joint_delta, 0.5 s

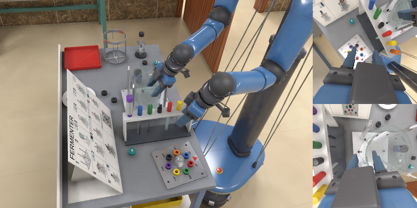R joints -42 21 74 -24 -83 31, 530 70 158, 42 -17 -89, 14 -96 25, 44. L joints 24 2 111 23 -100 -58, 476 300 224, 33 -27 -91, -64 -77 0, 50. Torso joints 834. Base. Camera 772 900 959, -21 -66 -72, -97 23 7

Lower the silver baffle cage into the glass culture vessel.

R571443687554417348530 L499500500499500501500 B500500500
